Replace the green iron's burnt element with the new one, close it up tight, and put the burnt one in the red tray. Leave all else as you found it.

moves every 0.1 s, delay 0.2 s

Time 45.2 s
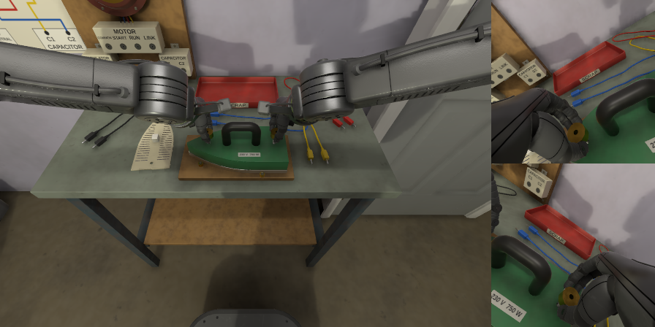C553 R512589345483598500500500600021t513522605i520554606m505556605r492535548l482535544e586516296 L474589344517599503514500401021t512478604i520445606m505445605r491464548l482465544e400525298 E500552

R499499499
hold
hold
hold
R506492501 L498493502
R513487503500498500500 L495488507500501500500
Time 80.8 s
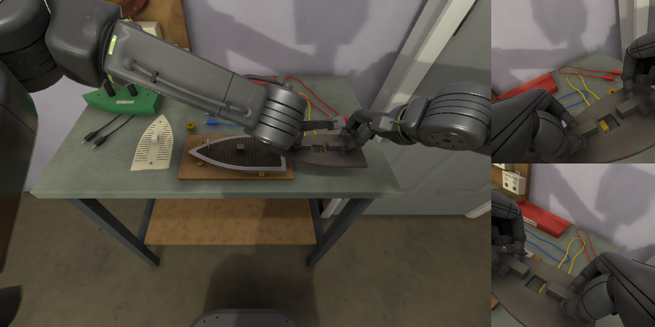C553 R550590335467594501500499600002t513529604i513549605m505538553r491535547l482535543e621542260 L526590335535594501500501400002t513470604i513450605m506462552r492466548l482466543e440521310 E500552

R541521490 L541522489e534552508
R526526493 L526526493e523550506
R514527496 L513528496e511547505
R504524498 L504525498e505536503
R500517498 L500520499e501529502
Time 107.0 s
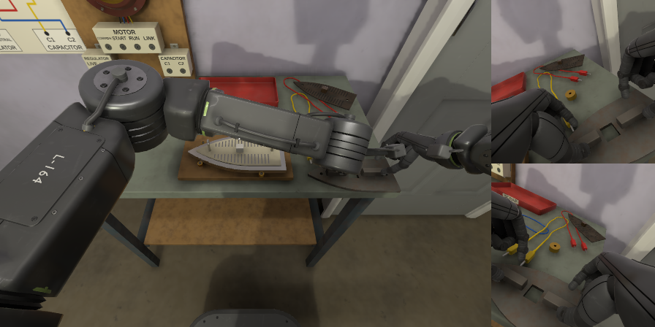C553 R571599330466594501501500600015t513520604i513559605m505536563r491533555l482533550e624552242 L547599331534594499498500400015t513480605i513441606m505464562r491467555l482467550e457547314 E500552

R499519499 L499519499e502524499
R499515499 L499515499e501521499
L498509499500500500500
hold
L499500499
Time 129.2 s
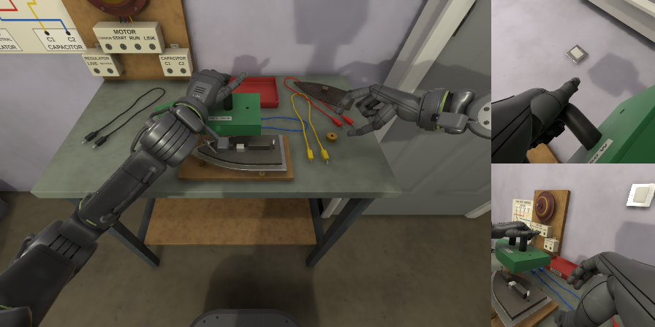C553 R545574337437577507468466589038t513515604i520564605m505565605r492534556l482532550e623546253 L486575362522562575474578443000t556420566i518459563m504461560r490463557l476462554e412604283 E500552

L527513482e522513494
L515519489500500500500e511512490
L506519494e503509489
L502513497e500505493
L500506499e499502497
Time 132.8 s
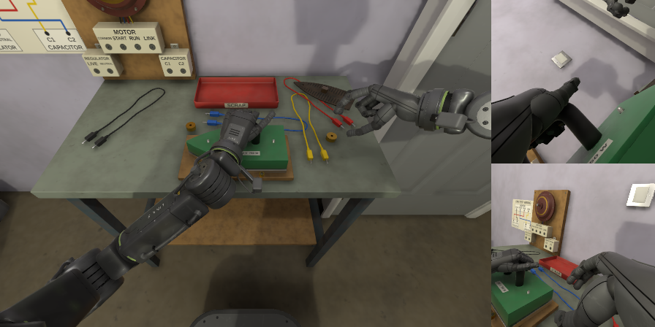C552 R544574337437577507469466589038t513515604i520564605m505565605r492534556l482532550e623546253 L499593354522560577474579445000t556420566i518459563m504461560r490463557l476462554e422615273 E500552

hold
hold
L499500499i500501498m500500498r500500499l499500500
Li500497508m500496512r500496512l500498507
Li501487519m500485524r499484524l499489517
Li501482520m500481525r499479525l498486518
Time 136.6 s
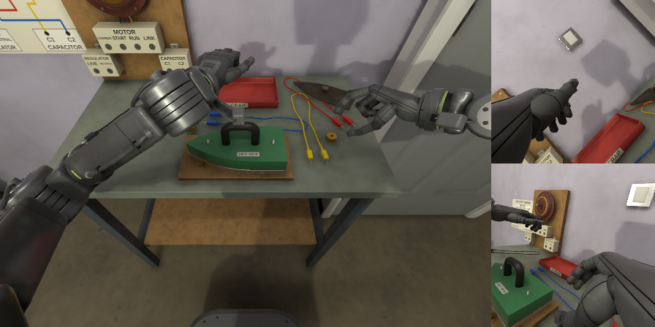C553 R545574337437577507469466589038t513515604i520564605m505565605r492534556l482532550e623546253 L485567360515582555481557420000t554419567i519438585m504437590r489441586l474447574e405575301 E500552

hold
hold
hold
Lt501501501i500500501
Lt507510506i500498507m500498502r500501500
Lt509534522i500489517m500493508r500508496l501504499
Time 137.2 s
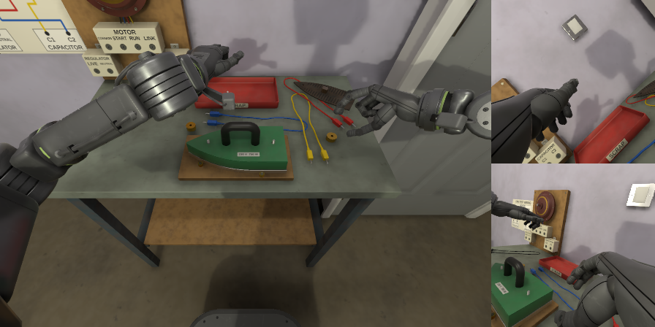C553 R545574337437577507468466589038t513515604i520564605m505565605r492534556l482532550e623546253 L483567361515584551483553417000t554419567i519438585m504437590r489441586l474447574e404572301 E500552

Lt493560534i500478518m500486511r501519486l503511494
Lt461576531i501476511m501480512r502522475l506517485
Lt452561517m501482507r502516478l506516482
Lt463538503m501488504r501507486l506509485
Li500499500m500494501r500502494l504503490
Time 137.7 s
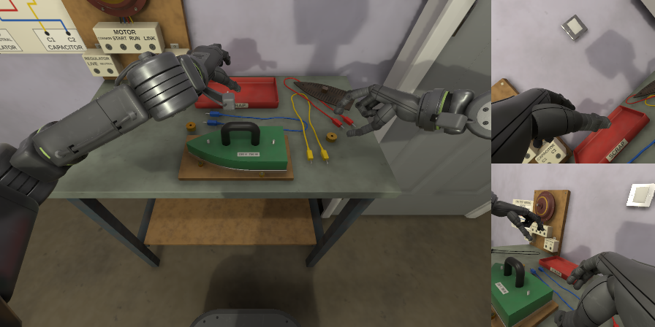C553 R545574337437577507468466589038t513515604i520564605m505565605r492534556l482532550e623546253 L483567361515584551483553417056t541485605i520413605m505419603r491462567l476462564e404572301 E500552

Lt493506498r500501496l502501495
R499500500500500499500 L498501499499500500500t497496501i500503501m500504500r500501497l501500497
R501505505499501496500 L493507502496499500500t498489501i500509501m500510500e495493499
R503512510497502492500e496491514 L487515505492497500500i500514501m500512500e489488497
R504520517496504487500e494486521 L480525508488496499500t500489500i500511500m500512500e484481495
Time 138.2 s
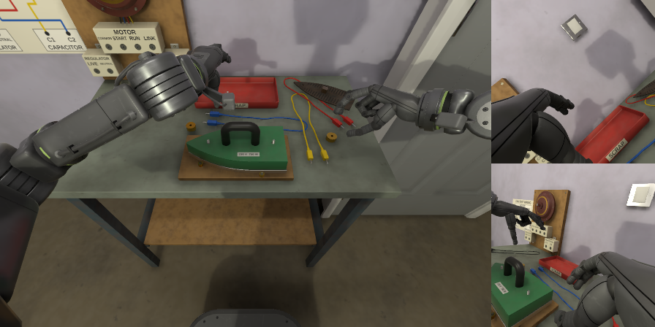C552 R545574338438578507468467589038t513515604i520564605m505565605r492534556l482532550e623546253 L482568361515585550483552417078t513506605i520415605m505415605r491466556l482467550e403572301 E500552

R505526522495505484500 L474532511484495499500t500491500i500510500m500512500e481479493
R507531527494506480500 L468540513480494499500t500489500i500511500m500512500e480477492
R508533530493507478500e484487539 L464543515478493499500t500494500i500503500m500503500r500500499e484479493
R508534530493507477500 L464544515478493499500t501475496i499511499m500511498r500500498l501500498
R508532529494507479500 L466541514479494499500t500498500i500503500m500503500r501500500l501500500
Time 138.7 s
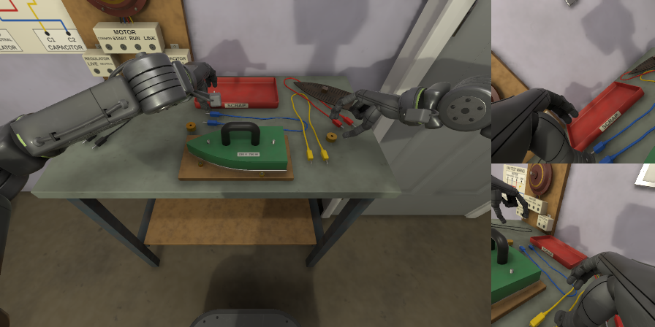C552 R547584346454589504468479592038t513515604i520564605m505565605r492534556l482532550e620541261 L473580365513593533489535407047t513491605i520432606m505432605r491466556l482467550e398566299 E500552

R507529525495506481500 L471536512481494499500t500496499i500504499m500504499
R506525522496505483500 L475532510484495499500t499508501i500499500m500498501r500500501l500500501
R505521517496504486500 L480526508487496500500i500499500
R503516513497503489500 L484520506490497500500
R502509508 L490511504
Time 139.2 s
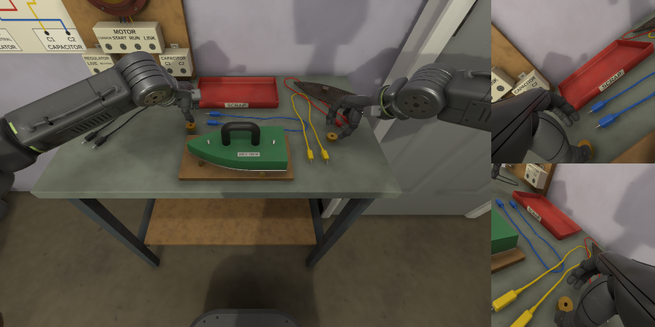C553 R552597357481598499473496596038t513515604i520564605m505565605r492534556l482532550e613537276 L461596369513599507498507400035t513484604i520436605m505436605r492466556l482467550e395564297 E500552

hold
hold
hold
L500500499500500500500
L500500499
R499500499 L500501499
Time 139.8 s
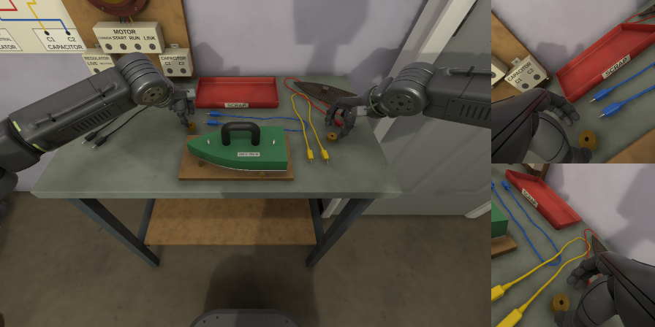C553 R553601360488599497475500597038t513515604i520564605m505565605r492534556l482532550e609536282 L457600371512599500500500400038t512486605i520436605m505435605r492466556l482467550e395565297 E500552

R500505499 L501504498
R500510498 L501509498
R500513498e499510504 L501514498
R500513499e499511504 L500516499
R500512499 L500514499
R500511499 L499511499
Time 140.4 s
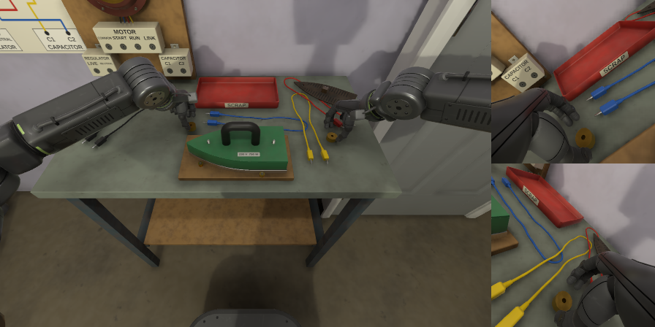C553 R553604360488599497474500597038t513515604i520564605m505565605r492534556l482532550e609539282 L458604370512599500500500400038t512486605i520436605m505435605r492466556l482467550e395567296 E500552

hold
L499503499
hold
hold
Lt500501500
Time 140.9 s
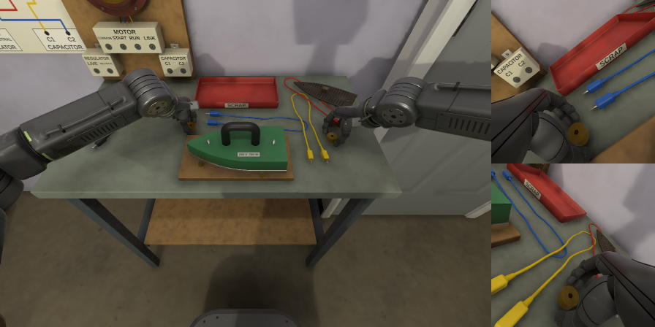C553 R553608360488599497475500597038t513515604i520564605m505565605r492534556l482532550e609540283 L458608371512599500500500400038t512485605i520436605m505435605r492466556l482467550e395568296 E500552

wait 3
L501500499
R500500499
Lt500502500
hold
hold
Rt500503501i500496500m500497501 Lt500497500i500503500m500504500
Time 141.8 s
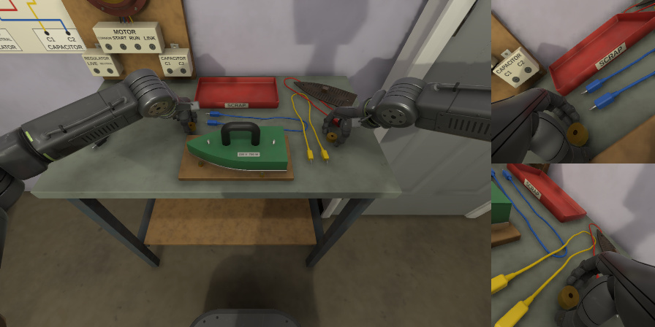C553 R553608360488599497474500597038t513515604i520564605m505565605r492534556l482532550e609540283 L458608371512599500500500400037t512485604i520436605m505435605r492466556l482467550e395568296 E500552

Rt500509501i500491500m500492501 Lt500491500i500509500m500509500
Rt500511500i500489500m500488500 Lt500498500i500503500m500503500
Rt500505499i500497499m500498499r500500499l500500499 Lt501493499i500503499m500503499r500500498l500500499
Rt500508498i500496499m500497499r500500498l500500498 Lt500499500i500503500m500503500r500500499l501500500
Rt501508498r500500497l501500498 Lt500496500i500504500m500505500r500500501l501500500
Rm500496499l501500498 Lt500497500i500504500r500500501l500500501
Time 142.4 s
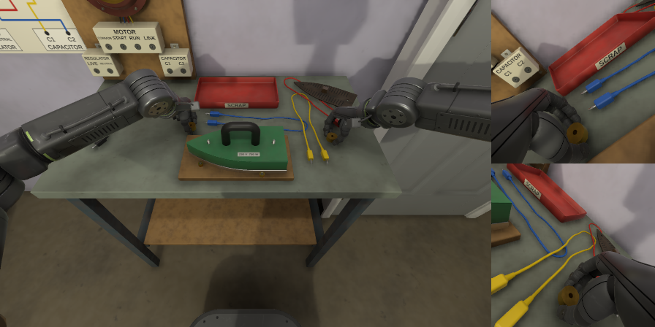C553 R553608360488599497475500597023t513521605i520557605m505558605r492534555l482532550e609540283 L458608371512599500500500400026t513479604i520441605m505441605r492466555l482467550e395568296 E500552

Ri499495499r500500498l501500498 Lt500499500i500501500m500501500
Rm500496499r500500498l500500498 Lt500495499i500501500m500502499r500500499l500500499
Rr500500498l500500498 Lt501492498i499502499m500503498r500500497l500500498
R499497499r500500498l500500498 L500497498l501500498
R498490498 L501489497i499504499m500504499l501500498
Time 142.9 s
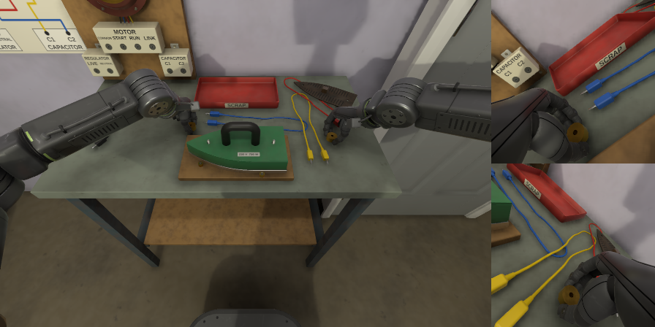C553 R553608360488599497474500597021t513523604i520556605m505557605r492534552l482532546e609540283 L458608371512599500500500400022t513478604i520444605m505444605r492466555l482467549e395568296 E500552

R496483497r500501498l500501499 L502479495500498500500r500500498l501500498e500490503
R489476495500496499500 L505474491500492500500t500493499r500500498e501482506
R481474492500491499500 L507474486500484500500r500500498l500500498e503478508
R470473488500485500500 L512476481500477500500e507469512
R462475485500481500500r499501499l500501499 L516477476500472500500r500500498l500500498e513446517
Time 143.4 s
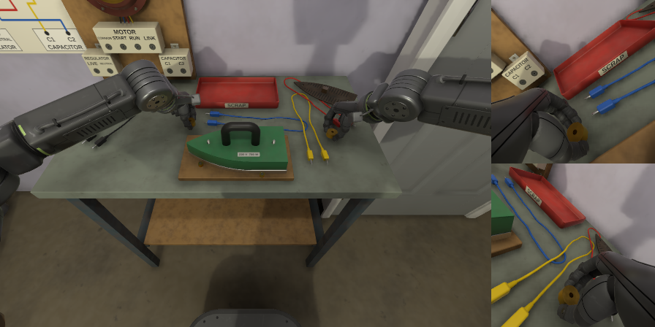C553 R551602359489599497472500596021t513523604i520556605m505557605r492534549l482533545e609539282 L459602369512599501505500400021t513478604i519444605m505444605r492466552l483467547e395565297 E500552

R456475483500479501500 L518477473500469500500e522421518
R454476482500478500500 L516477472500467500500e533404515
R452475481500477500500 L514477472500466501500e545402509
R453476481500477500500 L513477472500465501500e554408502
R455477482500479501500 L513477472499466501500e559421496
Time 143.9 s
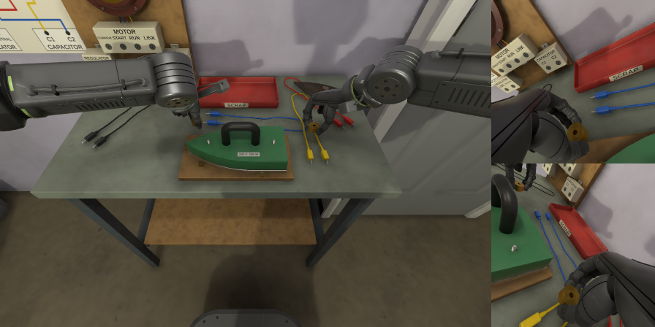C553 R532591352491599493444500583021t513523604i520556605m505557605r491535548l482534544e605533287 L467592358512599506548500412021t513478605i519444605m505444605r492467550l482467545e405534303 E500552

R458480483500480501500 L513478473499467501500e560434492
R463485485500481501500 L512483476500470501500e555449490
R469492487500483501500 L511489480500473501500e549463491
R477503491500489501500 L509500484500480500500e541477494
R485512494 L507508488500487500500e533486496
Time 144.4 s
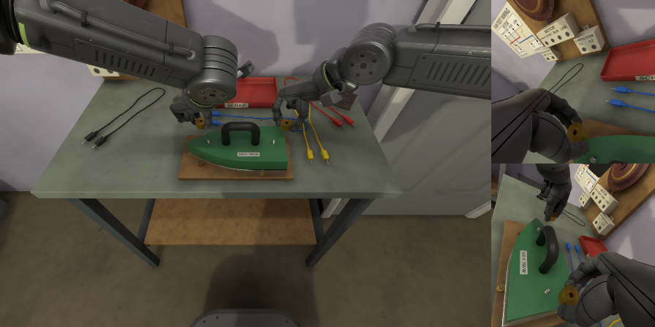C553 R516584346493599491423500563021t513523604i520556605m505557605r491535548l482534544e598531293 L472584348507599511582501443021t513478605i519444605m505444605r492467550l482467545e427507301 E500552

R492515496 L504514492e524494499
R497514498 L502514495e517499501
L500509497499499500500e509501501
R499504499 L500504498e505501501
hold
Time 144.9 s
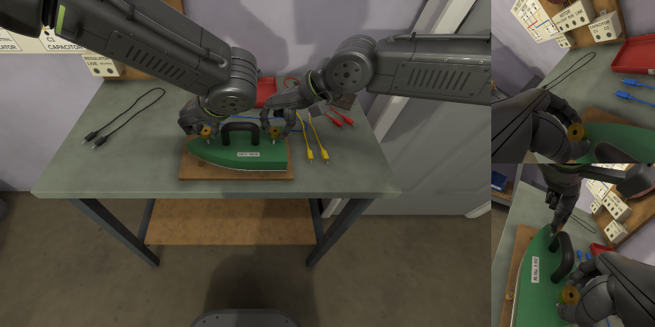C553 R512589344492599490420500560021t513523604i520556605m505557605r491535548l482534544e596532295 L474589345505599512588501452021t513478605i519444605m505444605r492467550l482467545e436503299 E500552

hold
hold
R500502499501500499500 L500502500
R500504498502499499500 L500505500499500500500t499493498i500503500r500499499l500499499
R500505498 L500506500
R500506499 L499506500
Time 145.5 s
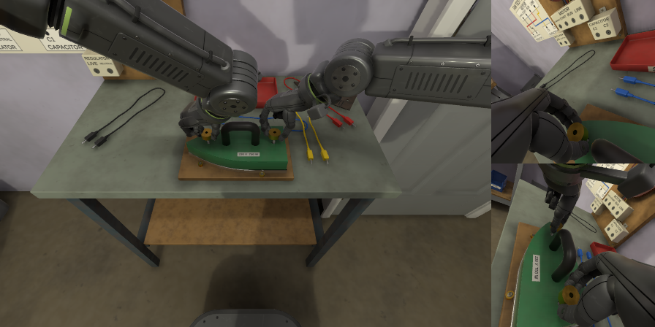C553 R512590344493599491420500560021t513523604i520556605m505557605r491535548l482534544e596533295 L474590345505599511588500453021t513478605i519444605m505444605r492467549l482467545e438503300 E500552

R500506499 L499506500
R499505499 L499505499i500503499r499499499l500499500
R499504499 L500504499
R499502499500503500500 L500503499500503500500
R500501499500519499500 L499501500500519500500
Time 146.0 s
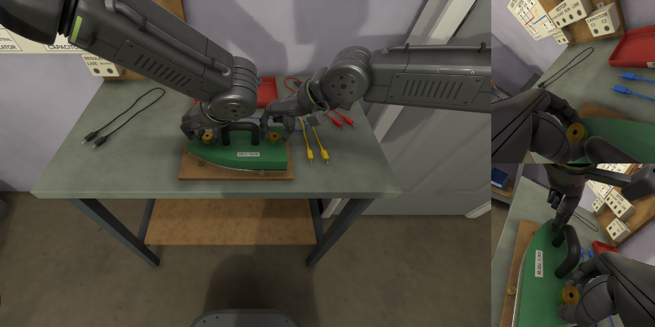C553 R512592344493599492419499559021t513523604i520556605m505557605r491535548l482534544e596534295 L474592345505599510588500453021t512478604i520445605m505444605r492465548l482466544e438505301 E500552

R500500498500536499500 L499500500500536500500t502492498e469501497
R499500497500550499500 L499500499500550500500e454505495
R499500498501555500500m500495498 L500500499500555500500e439517496
R499499499501557500500 L500500499500557500500e428532496
R499499499501558501500 L500500500500557499500e425542494
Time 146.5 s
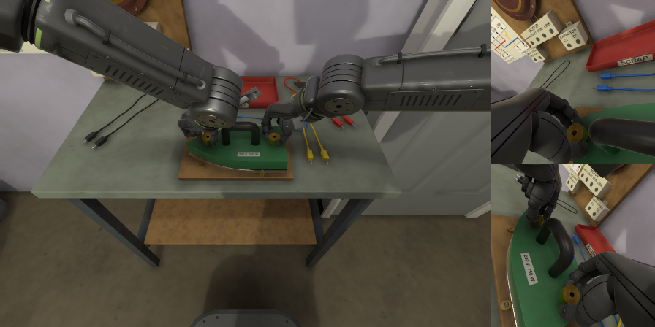C552 R512593344491600495456501590021t512524604i520557605m506558605r491535548l482534544e593528296 L474593345509599506556500417021t513478604i520445605m505444605r491465548l482465544e426506300 E500552

R499499499501558500500e457484520 L500500500501557499500e431544490
R499499498501558500500e443469518 L500500500501557499500
R499499498501557499500e431457512 L500500500501558499500e458529485
R500499499501557499500e423454505 L500500499500558499500
R500499499500558498500e420458499 L501500499500557499500e478525493
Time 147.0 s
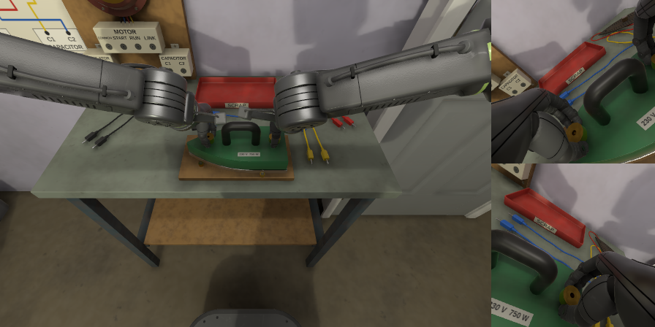C553 R512593344489599503536501593021t511523604i520556605m506557605r491535548l482534544e576520303 L475593345510599497477499403021t513478604i520445605m505444605r491465548l482465544e400520296 E500552

R500498499500555498500e423466494 L501499500501554498500e483533500
R500498498500540499500t503507498i500497499 L502499500501539498500
Re469490496
R501499498500508500500
hold
